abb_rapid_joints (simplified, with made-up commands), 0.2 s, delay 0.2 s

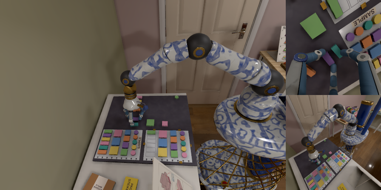R joints 2 54 1 69 12 58 -36, 646 27 30, 1 19 -98, 88 46 10, 46, tips 0 -32 146, 25 15 146, -27 16 146. Torso joints 519. Base. Camera 473 565 715, 14 -72 -68, -99 -9 -11
MoveAbsJ [2.4,53.5,0.6,69.0,12.4,58.0,-36.4], v10, fine, tool0;
g_MoveTo 45.6;
Set_thumb [0.0,-31.8,146.2];
Set_index [25.1,14.8,145.6];
Set_middle [-27.0,16.1,146.3];
Set_torso [519.0];
Set_base [0.0,0.0,0.0];

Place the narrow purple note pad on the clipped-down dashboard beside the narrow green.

MoveAbsJ [0.6,48.7,1.0,74.9,12.3,56.6,-35.2], v150, fine, tool0;
g_MoveTo 42.5;
Set_thumb [0.0,-29.9,145.7];
Set_index [24.9,14.5,145.5];
Set_middle [-25.3,14.2,145.8];
Set_base [0.0,0.2,0.0];
